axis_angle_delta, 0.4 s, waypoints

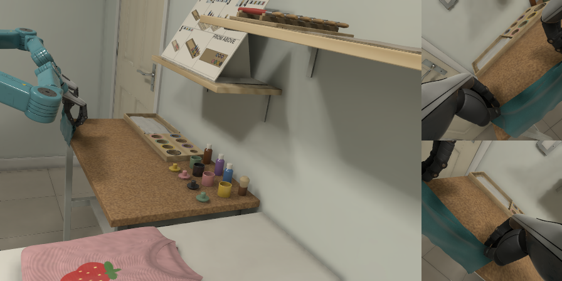R 490 -91 64, 0 0 -100, 100 0 0, 0, tips 15 43 122, 21 55 125, 4 56 124. L 497 99 82, 0 0 -100, -100 0 0, 0, tips 16 -41 123, 21 -53 125, 4 -52 124. Base. Camera 199 -1621 563, 49 81 -32, 87 -47 15

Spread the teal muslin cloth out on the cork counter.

right position: 1.9 0.0 -1.1; rotation: 0.49 -0.81 0.33 0.1; thumb: 0.2 0.9 -0.3; index: -0.1 -0.9 -0.3; middle: 0.0 -0.2 -0.2
left position: 2.6 0.0 -1.6; rotation: -0.46 -0.78 -0.42 0.1; thumb: 0.1 -1.0 -0.4; index: -0.1 0.8 -0.3; middle: 0.0 0.2 -0.1
base: 0.0 0.0 0.0
